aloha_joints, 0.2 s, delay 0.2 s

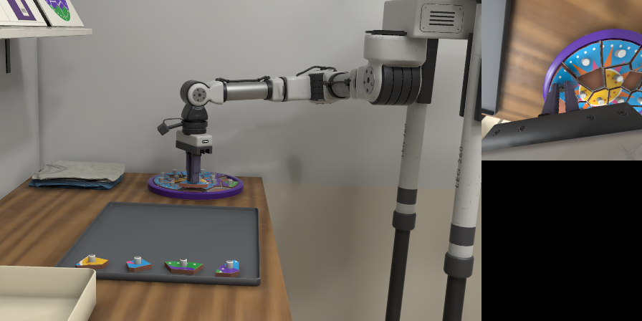R joints 85 83 -94 101 82 -87 -12, 659 -284 794, 0 0 -100, 48 -88 0, 12. Torso joints 607. Base. Camera 730 1363 1184, -12 -97 -20, -99 11 4
[1.489, 1.444, -1.643, 1.768, 1.433, -1.524, -0.211, 0.11, 0.607, 0.000, 0.000, 0.000]

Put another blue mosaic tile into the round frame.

[1.488, 1.418, -1.666, 1.757, 1.403, -1.504, -0.216, 0.00, 0.607, 0.000, 0.000, 0.000]
